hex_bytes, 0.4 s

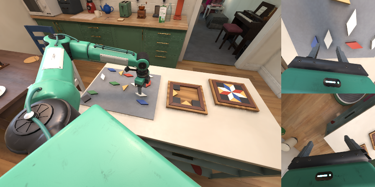R 610 271 -37, 0 100 0, -79 0 61, 110. L 9 504 469, 0 100 0, 43 0 90, 58. Base. Head 38 49. Camera 580, 0 76 65, 100 0 0

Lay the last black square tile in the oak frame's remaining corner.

8018057FE800800800000C3C6418038018028CD791800800800800800
